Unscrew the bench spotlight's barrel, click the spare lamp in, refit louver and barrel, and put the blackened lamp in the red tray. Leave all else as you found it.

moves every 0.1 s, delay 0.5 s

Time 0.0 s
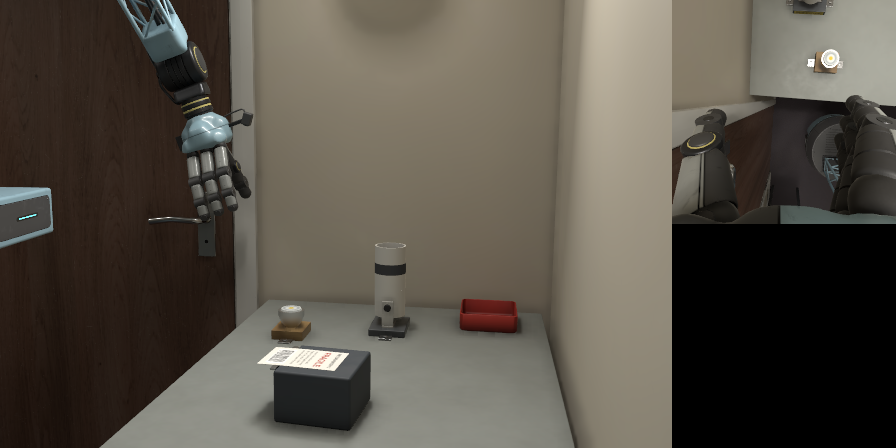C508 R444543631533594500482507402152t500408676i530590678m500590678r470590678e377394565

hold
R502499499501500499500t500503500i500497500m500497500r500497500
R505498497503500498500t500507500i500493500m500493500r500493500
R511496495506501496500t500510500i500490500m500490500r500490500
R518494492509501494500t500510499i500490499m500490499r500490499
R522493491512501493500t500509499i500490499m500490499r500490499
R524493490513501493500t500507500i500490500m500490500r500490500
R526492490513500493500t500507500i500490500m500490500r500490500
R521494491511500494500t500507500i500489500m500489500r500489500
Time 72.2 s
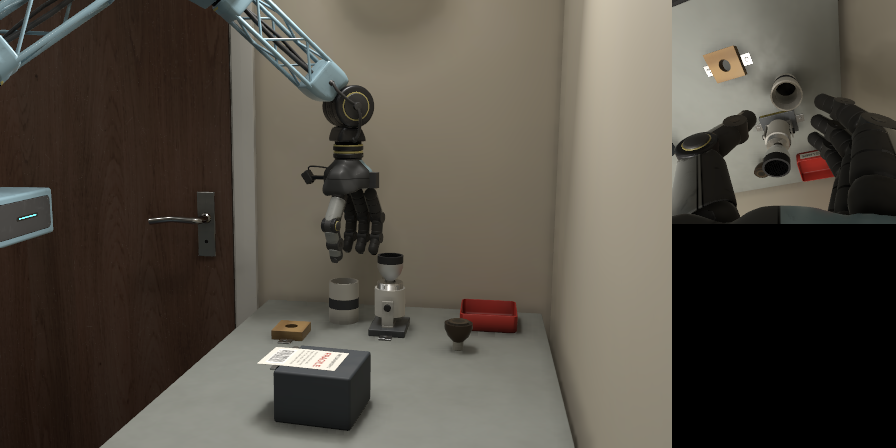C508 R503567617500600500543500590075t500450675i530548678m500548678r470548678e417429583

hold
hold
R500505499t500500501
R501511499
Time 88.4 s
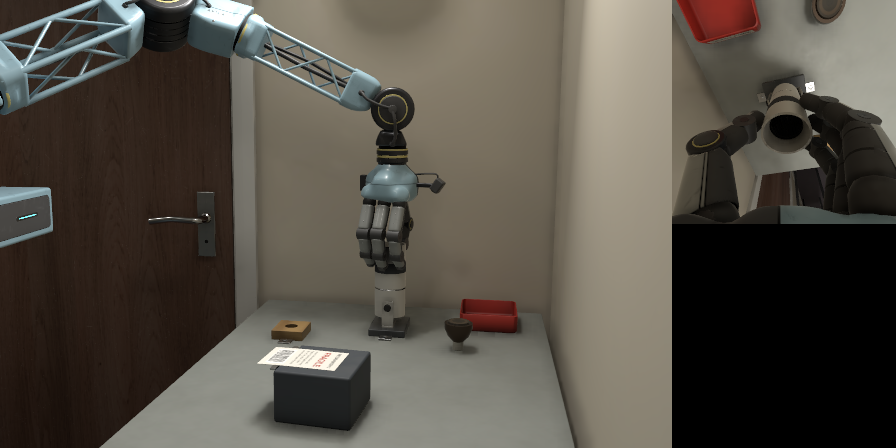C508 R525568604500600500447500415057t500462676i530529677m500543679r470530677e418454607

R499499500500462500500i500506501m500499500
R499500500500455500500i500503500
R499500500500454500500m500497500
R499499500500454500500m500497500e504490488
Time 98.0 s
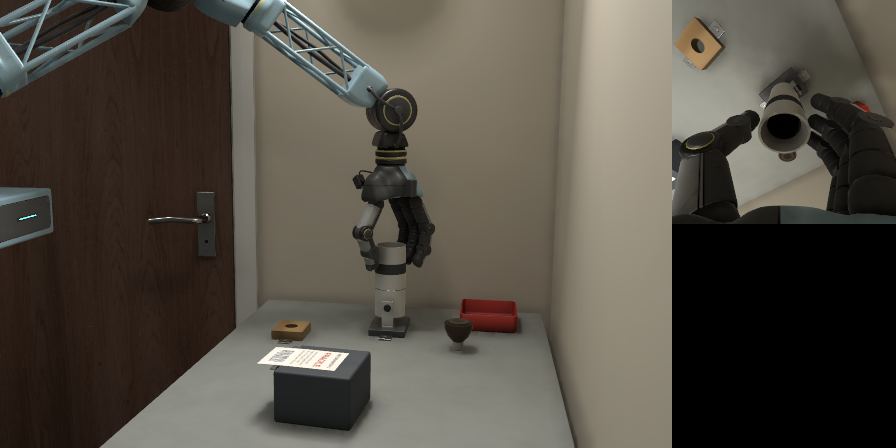C508 R524568603500600500575500566067t500454676i530543678m500544678r470543678e427439580

R501499499500451500500
R501500500500451499500
R501500500500451499500
R501499500500450500500
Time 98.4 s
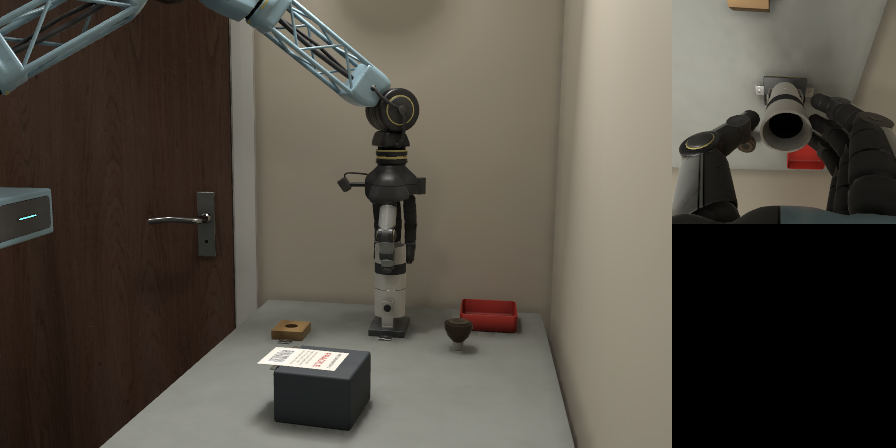C508 R524568603500600500512500599067t500454676i530543678m500544678r470543678e431438571

R500500500500450500500t500501500i500499500m500499500r500499500
R500501500500450500500t500505500i500495500m500496500r500495500
R500500500500451500500t500508500i500492500m500492500r500492500e507504484
R500499500500461500500t500511500i500490500m500489500r500489500
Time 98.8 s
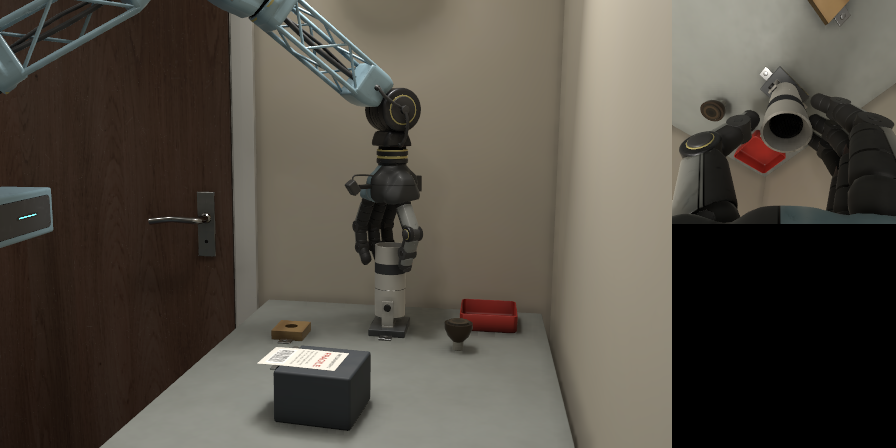C508 R524568603500600500444500583067t500454676i530543678m500544678r470543678e434438564

R500500500500480500500t500505500i500495500m500501500r500494500
Rt500505500i500495500r500495500
Rt500508498i500497499m500494499r500497499
Rt500523493i500489497m500483497r500489497
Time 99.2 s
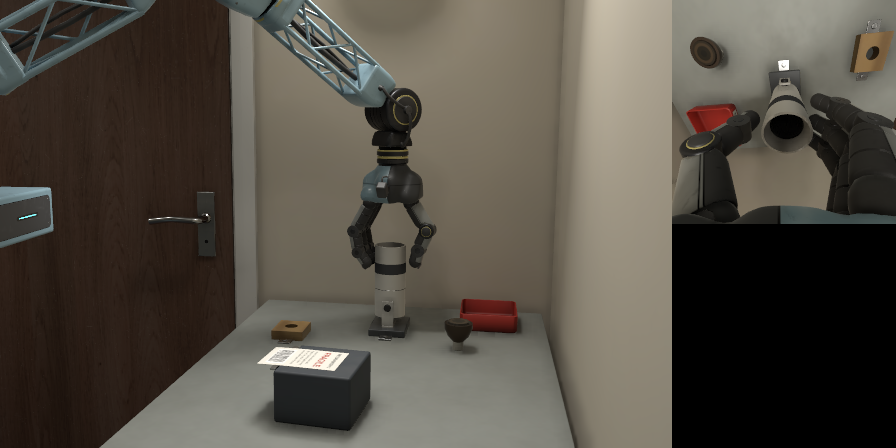C508 R525568603500600500403500525065t500455676i530542678m500543678r470542678e437439556

Rt500536485i500482494m500475494r500482494
Rt500539483i500482495m500472493r500482494
R499499499500511500500t500540482m500470492r500481494
R499499499500529500500t500539483
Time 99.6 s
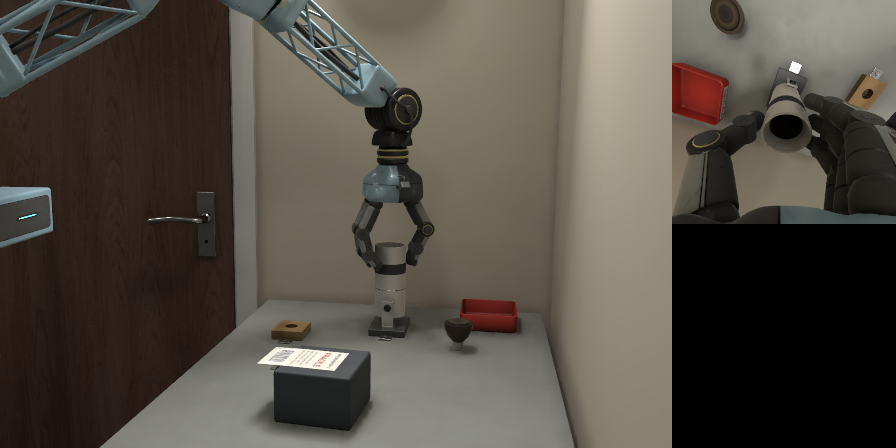C508 R525568603500600500401500489057t500462676i530534678m500543678r470533678e439440553

R499499499500543500500
R498499499500548500500m500469492
R498499500500549500500
R498499500500550500500e490496522
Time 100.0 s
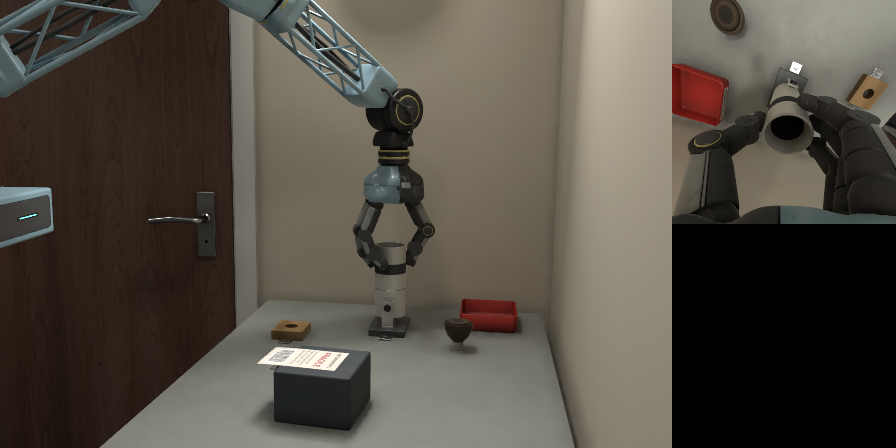C508 R525568603500600500401500490052t500466675i530525676m500542678r470528677e439440553

R499499501500550499500
R499499501500550499500
R499499502500551500500
R500500502500551500500
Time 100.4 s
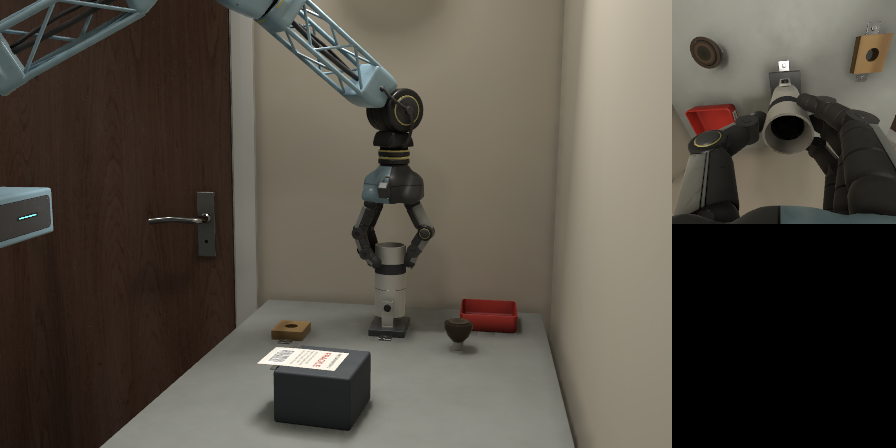C508 R525568603499600500413499549052t500467675i530524676m500542678r470528677e436439559

R500500502500550500500
R501500502500550500500e491503522
R501500503500550500500
R502500503500549500500
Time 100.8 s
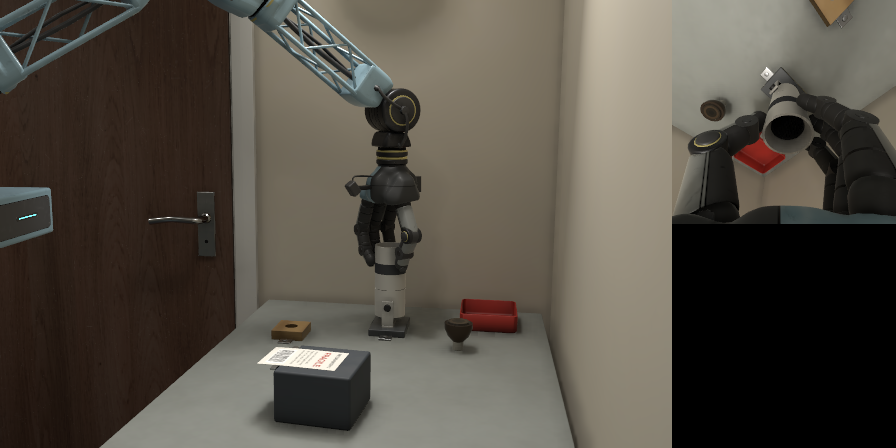C508 R524568602500600500467500594052t500467675i530524676m500542678r470527677e432438567

R502500502500548500500
R503500502500548500500
R503500502500548500500
R503500502500548500500e493508521
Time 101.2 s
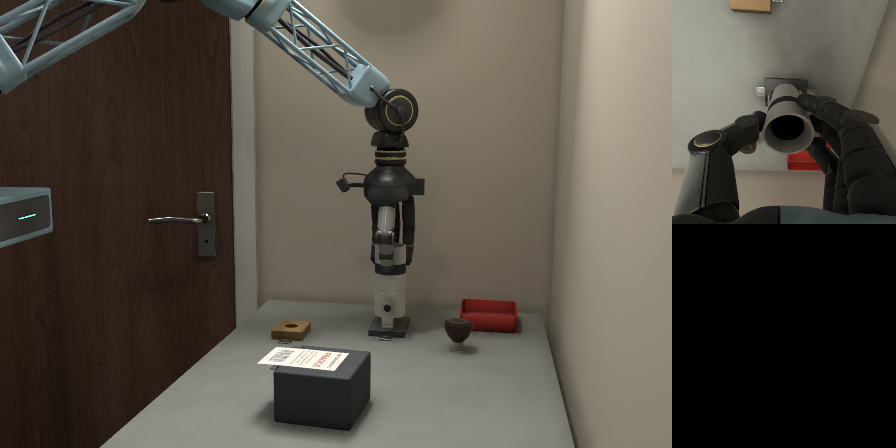C508 R523568603499600500530500595052t500466675i530524676m500541678r470527677e430438573

R503500501500548500500
R504500501500549500500
R504500500500549500500
R504500500500548500500
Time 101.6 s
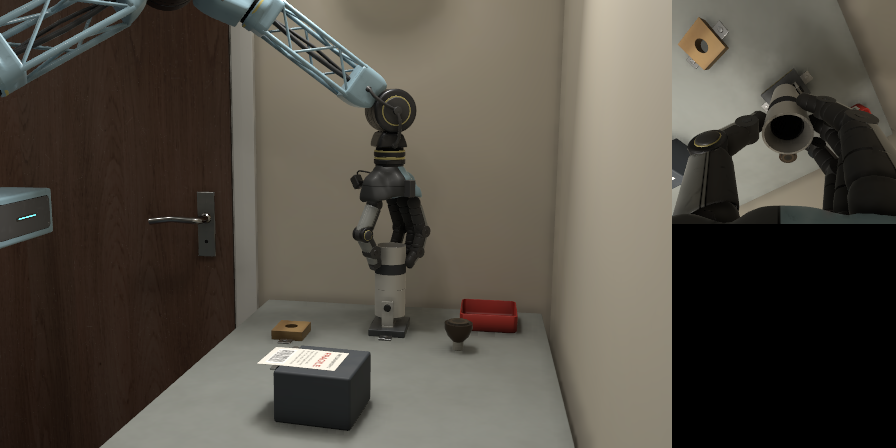C508 R523568603499600500584500554052t500466675i530524676m500541678r470527677e427439581

R504501499500548500500e494512518
R504501499500548500500
R503501498500547500500
R502501497500539501500i500491497r500479494
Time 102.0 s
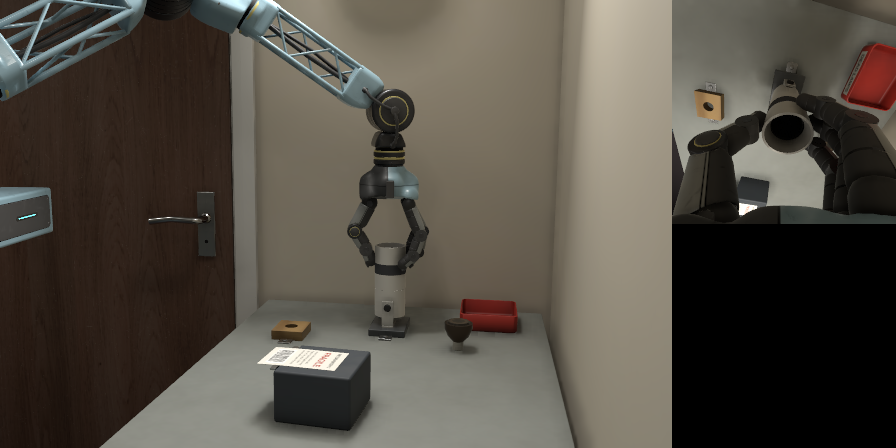C508 R523568604500600500597500478052t500466675i530524676m500541678r470527677e423443590

R500501495500523501500i500497499r500474492
Ri500502500
R498500495500504500500
hold
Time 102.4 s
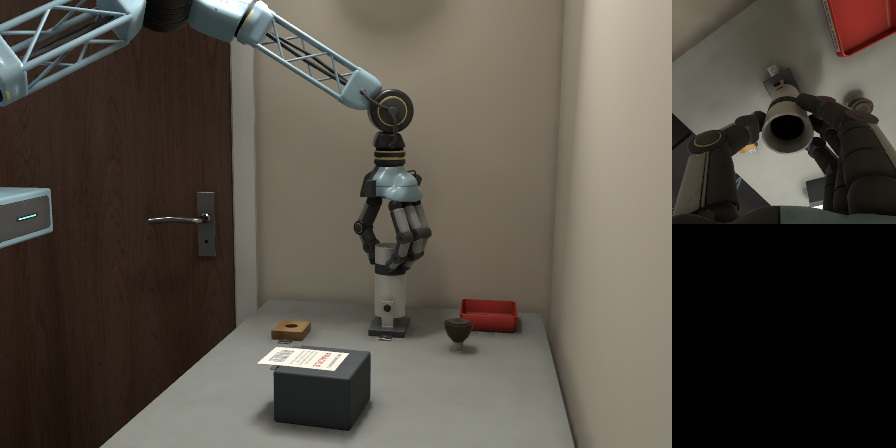C508 R523568605500600500568500427051t500466675i530522676m500541678r470529677e421446596

Rt500523493i500501501m500482497r500485497
Rt500502500i500499500m500498500r500499500
Rt500499500i500499500m500501500r500501500
Ri500501500
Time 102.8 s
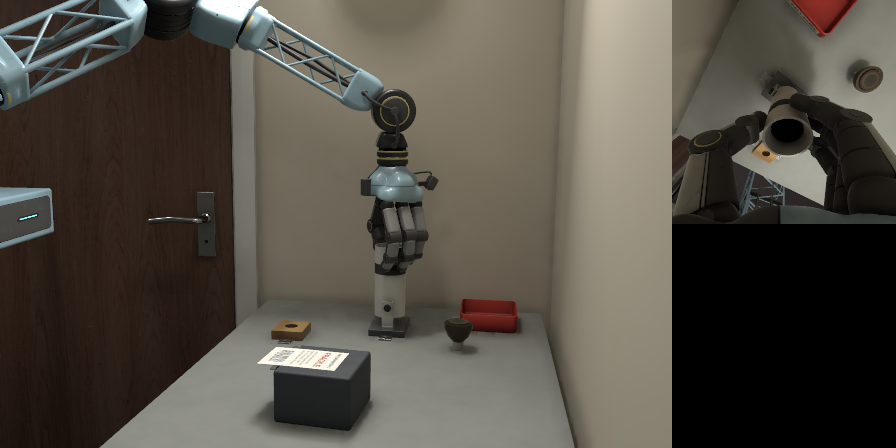C508 R525568605500600500541500409051t500467675i530515674m500541678r470532678e421448599

R498500496t500501500m500501500r500501500
Rt500501499i500502500m500501500r500502500
Rt500498499i500506500m500504500r500505500
Rt500500499i500509502m500501500r500502500
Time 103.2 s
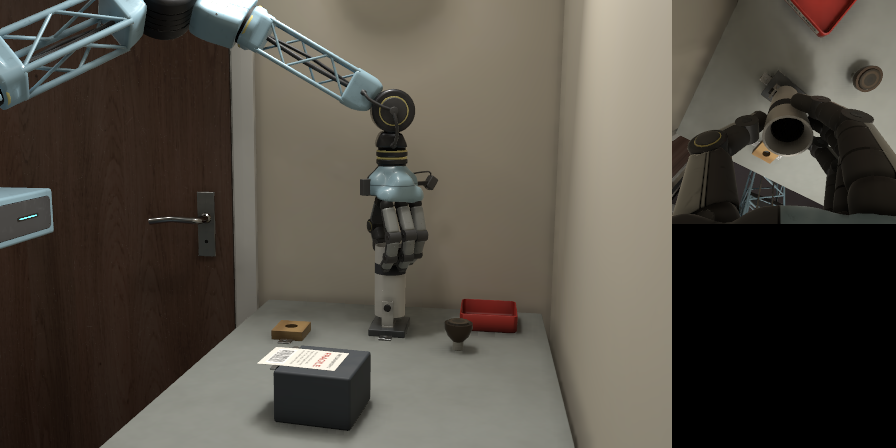C508 R524568605500600500540500409053t500466675i530517674m500542678r470532678e420448599

Rt500497500i500514502m500504500r500504500
Rt500493500i500523503m500506500r500506500
Rt500490501i500524502m500507500r500508500
Rt500492501i500514502m500504500
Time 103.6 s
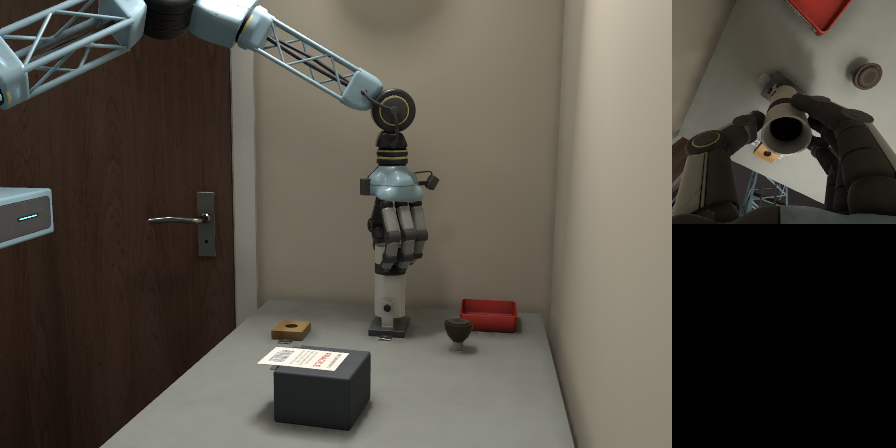C508 R525568605500600500538500408058t500462675i530517674m500543678r470534678e420448599

Rt500497501i500504501m500501500
Ri500499500m500499500
R500496500t500501500m500498500
R500491500m500497500
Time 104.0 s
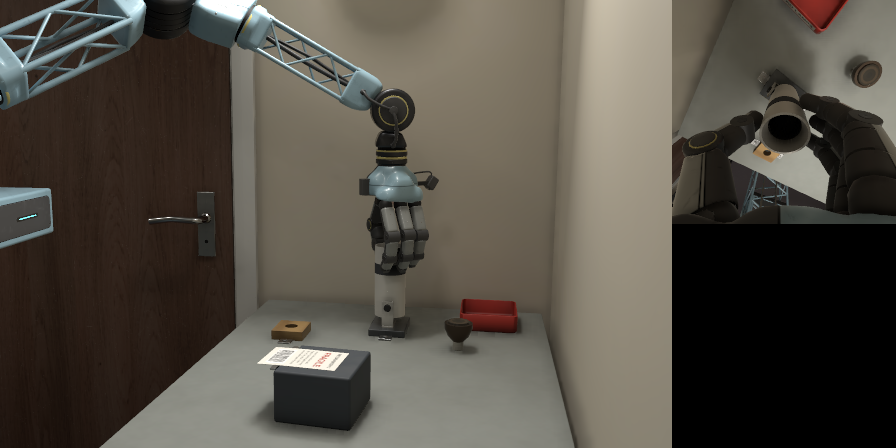C508 R524568604500600500538500407068t500457675i530536677m500548678r470539678e420448599

R501482499m500497500
R501475498501500498500m500497500
R503472495502501495500m500497500
R506474491503501492500m500497500e486477496
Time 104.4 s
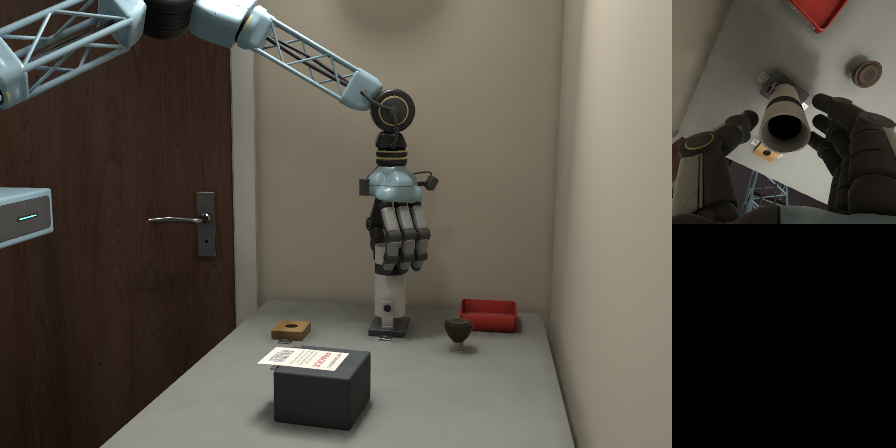C508 R524568604500600500538500408075t500453676i530545678m500550678r470544678e420448599

R512482484505502487500
R517490478506503483500
R521499473507504481500
R524506470507504481500
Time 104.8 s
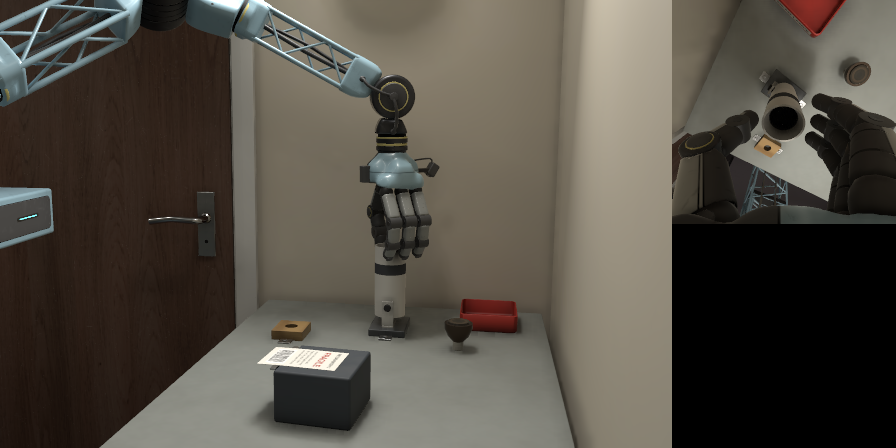C508 R525560604502600501538500408071t500453676i530544678m500547678r470544678e419444598

R525517469505505485500
R525525469503506490500
R525533471502506494500
R525538473501505497500
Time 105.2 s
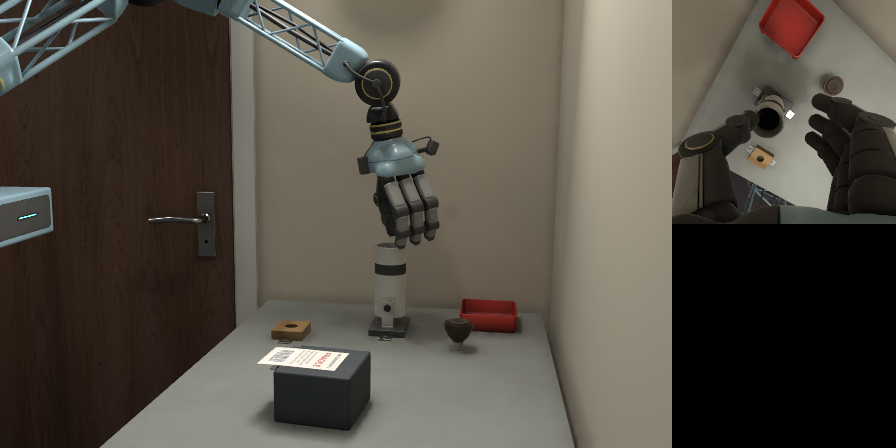C508 R530554597521597507535499406069t500453676i530544678m500545678r470544678e413434594

R522537476501505498500e527527490
R518533479501505498500
R513525485501503498500
R509516489501502497500
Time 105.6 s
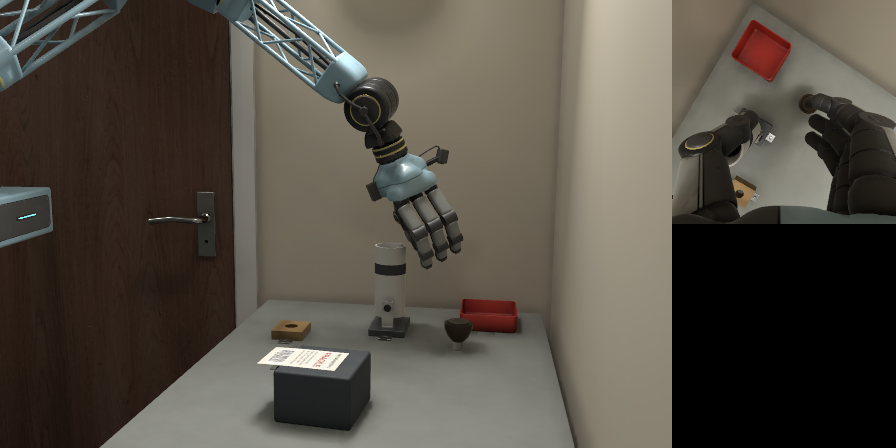C508 R541561585539591511528499404069t500453676i530544678m500545678r470544678e418431585

R504508494
R501502498
hold
hold
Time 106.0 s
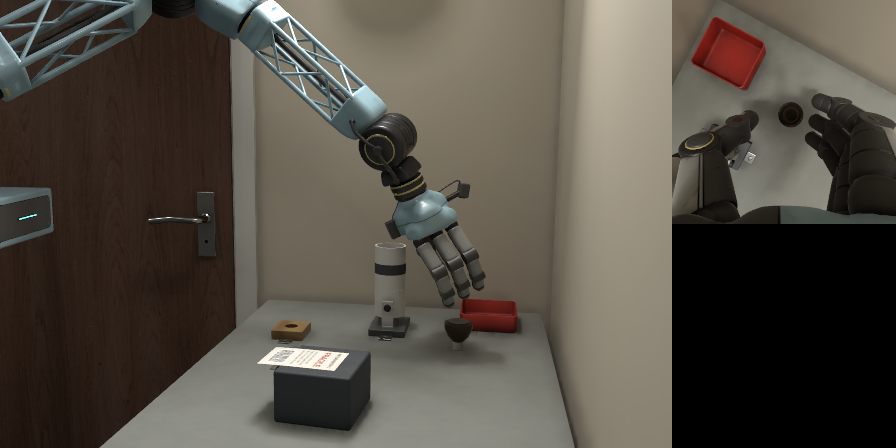C508 R549576575542590509522500402069t500453676i530544678m500545678r470544678e428441580

R500507500t500501500i500499500m500499500r500499500
R500514500
R501523500t500504499i500498500m500498499r500498500
R501525500t500501500i500499500
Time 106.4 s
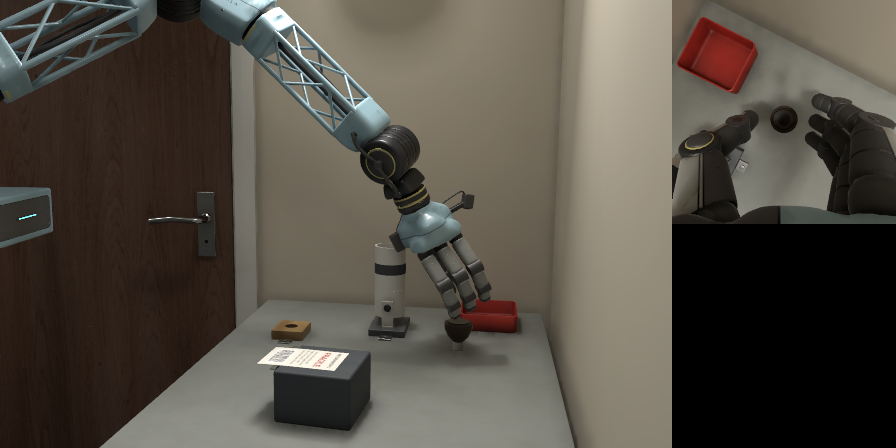C508 R551579573544589509521500402069t500453676i530544678m500545678r470544678e432443577

R499522500t500502500m500499500r500499500
R500513499t500505500i500497500m500497500r500497500
R499507499t500503500r500497500
R500503500t500505500i500494500m500494500r500494500
Rt500505500r500495500
